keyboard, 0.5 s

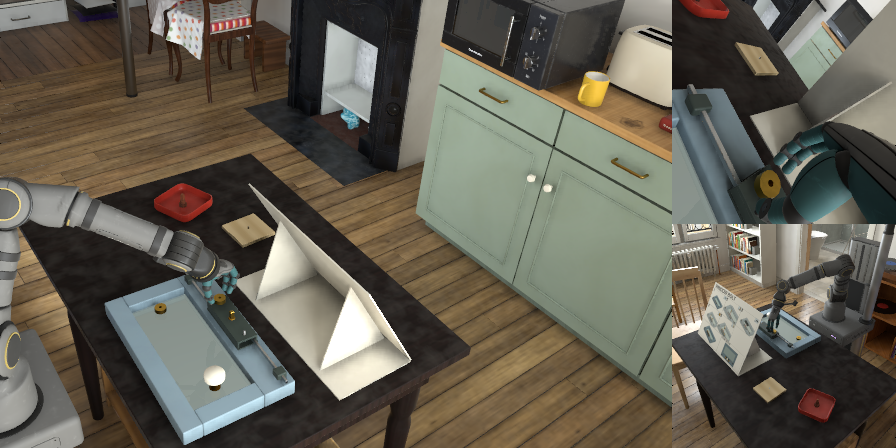R -171 1026 1122, 0 100 0, 58 0 81, 36, tips 12 15 104, 20 64 105, 6 63 105. Base. Camera 1851, 5 59 81, 100 -8 0

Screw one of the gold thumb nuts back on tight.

> f1 q41
